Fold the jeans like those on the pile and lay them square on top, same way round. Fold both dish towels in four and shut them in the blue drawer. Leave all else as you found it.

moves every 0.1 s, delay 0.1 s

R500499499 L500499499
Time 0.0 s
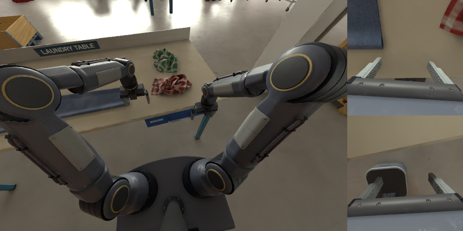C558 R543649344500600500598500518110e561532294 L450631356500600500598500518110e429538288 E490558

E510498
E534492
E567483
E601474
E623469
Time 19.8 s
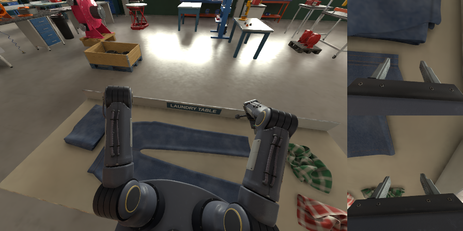C549 R644669370549586490519500598071e589579313 L395669399451587510518500598071e449571336 E511549

hold
hold
hold
R497503497501500503500 L500503497499500497500
R494507496502500507497 L500507495499500493497
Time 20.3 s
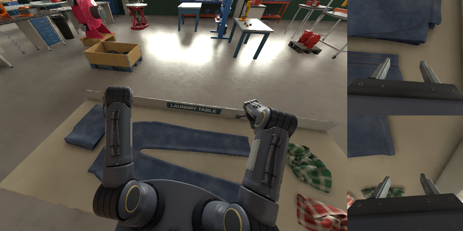C549 R644669370548587490519500598071e589579313 L396670399452587509519500598071e448571336 E511549

R490511494502500511500 L498511493498500489500
R487513493503500513500 L499512492498500487500
R486514492503500514500 L499514492497500486500
R487514492503500515497 L500514491497500486496
R486514493503500515500 L499514491497500485500
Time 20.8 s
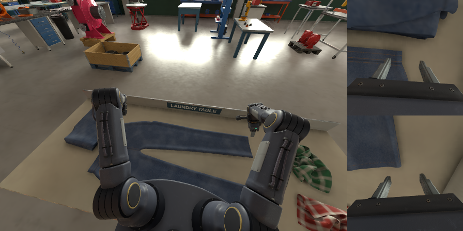C549 R638676367527596494519500598065e597578309 L395676396472596505518501598064e435573334 E511549

R486514493503500514500 L500513492498501485500
R486513493503500514500 L499513491498501485500
R487513493503500514497 L500513491498500486500
R490510494503501512500 L499510493498500489500
R492507496502501509500 L500507495498500492497
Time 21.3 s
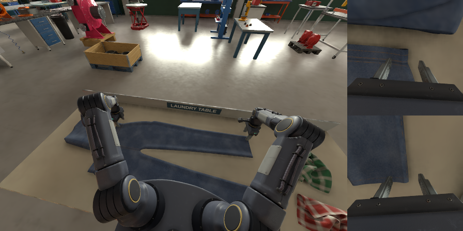C549 R632683364504600499519500598062e605581304 L395683392496600501519500598064e422579332 E511549

R496503497
L500500498500500498500
R500499499
L500499499
hold
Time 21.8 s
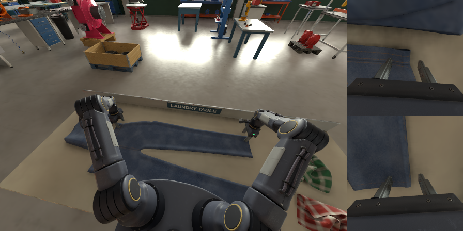C549 R630684364500600500520500598062e607582303 L395684392500600500519500598061e420580332 E511549

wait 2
R500500499 L500500499
R500502499 L500501499
R500503499 L500502499
R500503499 L500503499
R500503499 L500503499
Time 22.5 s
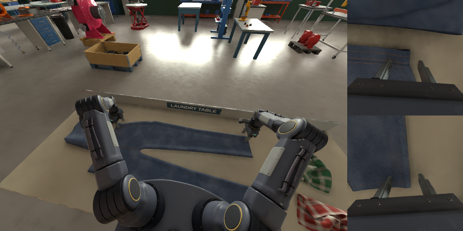C549 R630685364500600500520500598062e607583303 L395685392500600500519500598061e420581332 E511549

R500503499 L500502499
R500503498 L500502499
R500502498 L500503499
R500503499 L500503499
R500503499 L500503499
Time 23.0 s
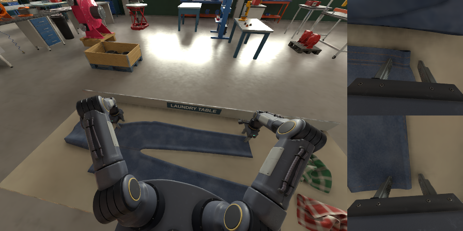C549 R631687364500600500520500598062e607584304 L395687392500600500519500598061e420582333 E511549

R500503499 L500503499
R500502499 L500503498
R499502499500500500492 L500502498500500500493
hold
hold
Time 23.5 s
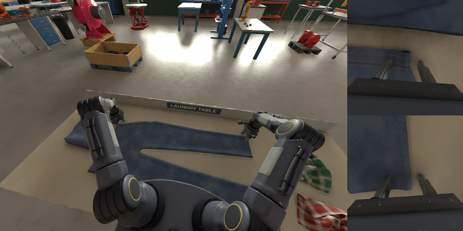C549 R631688364500600499520500598062e607584304 L395688392500600500519500598058e420583333 E511549

hold
hold
L501502500
R500502500501500500492 L501502500501500500492
hold
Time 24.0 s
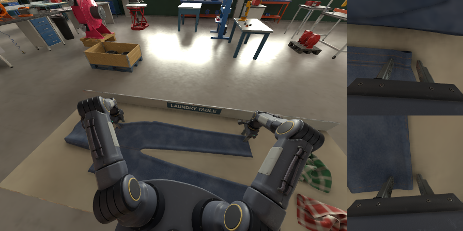C549 R630688364500600499520501598046e607585305 L395688392500600499519501598047e420583334 E511549

hold
hold
R500502500501499500490 L500502500501500500492
R500502500501499500490
L500502500501500500497
hold
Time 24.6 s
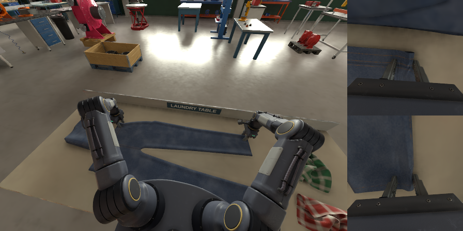C549 R630688364500600499519501598037e607585305 L395688392500600500519500598037e420583334 E511549

R500502500501500500493 L500501500501500500492
hold
L500502501
R500501499
hold
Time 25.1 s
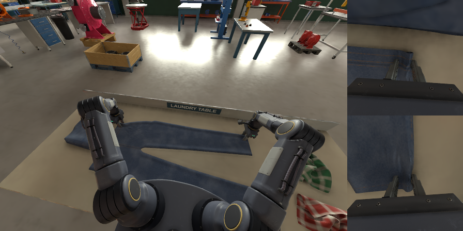C549 R630688364499600500519500598031e607584304 L395688392500600500519500598030e420583334 E511549

R500502500
R500502500500500499491 L500501500501500500492
R500502499500500500490
L500502500
hold
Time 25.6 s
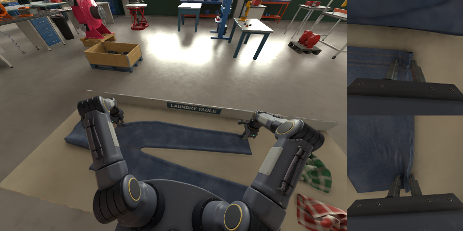C549 R630688364500600499519501598021e607585304 L395688392500600500519500598024e420583334 E511549

hold
hold
R500502499501500499494 L500501500500500500490
L500502500500500500490
hold
R500502500500500500500
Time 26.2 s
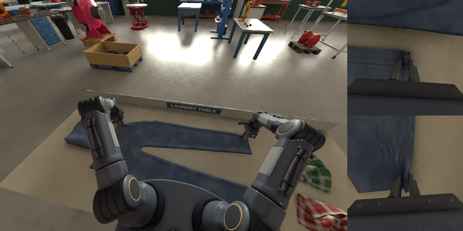C549 R630688364500600500519500598016e607584304 L395688392500600499519501598015e420583334 E511549

R500502500500500500492 L500502499501500500494
hold
hold
hold
L500501499500500500495
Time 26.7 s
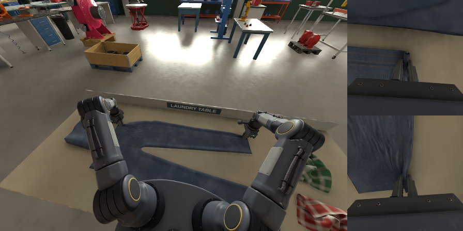C549 R630688364500600500519500598008e607584304 L395688392500600500519500598009e420583334 E511549

L500502499500500500495
L500502499
hold
L500502499
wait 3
R500503498
hold
L500503499
hold
R500502499 L500502499
hold
hold
R500503498
hold
R500502498
hold
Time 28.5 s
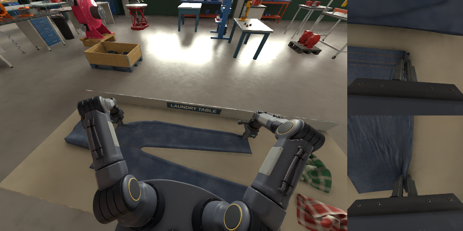C549 R630688364500600500519500598008e607584304 L395688392500600500519500598006e420583334 E511549

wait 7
R500503498
hold
hold
hold
hold
hold
R500502498
hold
hold
R500503499
hold
hold
R500502498
hold
hold
hold
hold
R500503499
hold
hold
R500502498
hold
hold
hold
hold
R500503499
hold
hold
hold
R500502498
hold
hold
R500496497 L500496498
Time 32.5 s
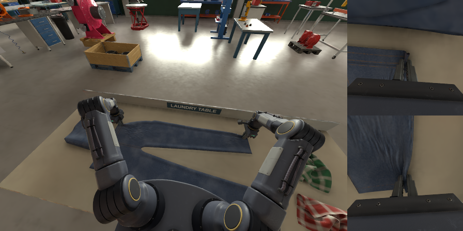C549 R630688364500600500519500598008e607584304 L395688392500600500519500598006e420583334 E511549

R500489495 L499489497
R500480493 L498481495
R500475491 L498477493
R500473489501500500500 L498475492501500500500
R499475487501500500500 L497477492502500500500
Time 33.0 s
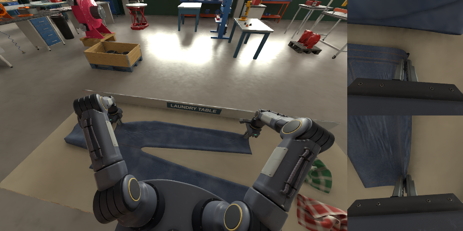C549 R630680361500600500519500598006e607576299 L395680390500600500519500598006e420576330 E511549

R499476486503500499495 L497479491504500500500
R499477485505500499500 L497480490505500499500
R499477483507500499500 L496480487506500499500
R499479482507500498500 L495481486507500499500
R498480480507500498500 L495482485507500499500
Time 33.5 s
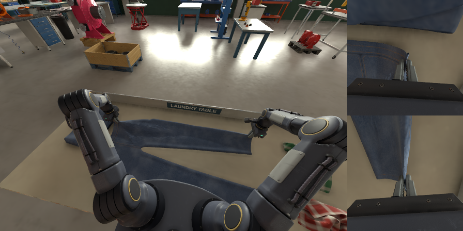C549 R629668354501600508519492598004e606562288 L394671385502600508519492598006e418564321 E511549

R498481479506501498500 L495483484507500499500
R498484481505501499500 L495486485506500499500
R499489486504500499500 L496490489504500499500
R500495492 L497495494502500500500
hold
